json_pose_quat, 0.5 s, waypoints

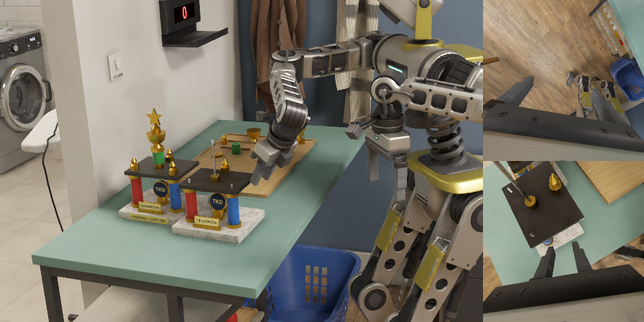R 481 7 149, 27 -43 -86, -84 -55 1, 34. L 308 351 229, 0 0 -100, 0 -100 0, 110. Base. Camera 937 1616 793, -23 -91 -34, -96 26 -5
{"right": {"position": [0.481, 0.007, 0.149], "rotation": [0.128, 0.849, -0.459, 0.230], "gripper": 0.034}, "left": {"position": [0.308, 0.351, 0.229], "rotation": [0.001, 1.000, 0.000, 0.000], "gripper": 0.110}, "base": [0.000, 0.000, 0.000]}

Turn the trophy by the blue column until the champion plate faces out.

{"right": {"position": [0.496, 0.017, 0.091], "rotation": [0.113, 0.874, -0.243, 0.404], "gripper": 0.046}, "left": {"position": [0.307, 0.351, 0.229]}}
